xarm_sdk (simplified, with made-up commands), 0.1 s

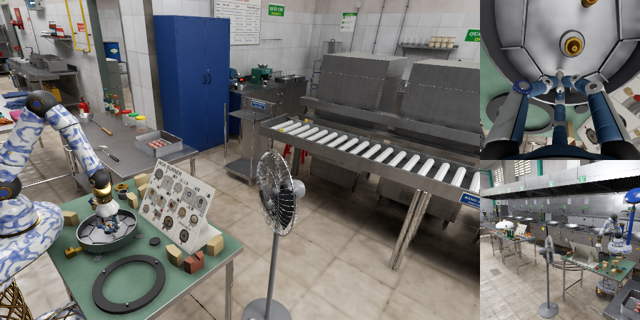R 265 -261 81, 2 -3 -100, 86 -51 3, 6, tips 0 -11 145, 9 5 145, -10 5 146. Base. Camera -374 -1114 880, 83 35 -44, 40 -92 3
arm.set_servo_cartesian([265.3, -260.8, 80.8, 178.2, 0.7, 59.4])
arm.set_gripper_position(35)
arm.move_thumb(0.0, -10.8, 144.8)
arm.move_index(9.4, 5.4, 145.5)
arm.move_middle(-9.6, 5.4, 145.6)
base.move(0.0, 0.0, 0.0)

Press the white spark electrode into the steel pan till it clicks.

arm.set_servo_cartesian([265.1, -259.8, 77.6, 178.1, 0.7, 59.5])
arm.set_gripper_position(185)
arm.move_thumb(0.0, 15.2, 126.8)
arm.move_index(-23.8, -13.6, 114.2)
arm.move_middle(24.0, -13.7, 114.2)
